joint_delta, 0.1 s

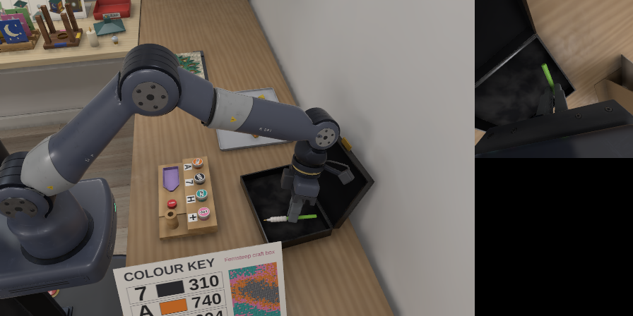R joints 3 58 53 -13 82 13, 610 -75 67, -21 -21 -95, -19 -95 25, 7. Torso joints 429. Base. Camera 411 -554 758, 11 70 -70, 98 -17 -2

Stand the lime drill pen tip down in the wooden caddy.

R463442596419474707501 B500500500
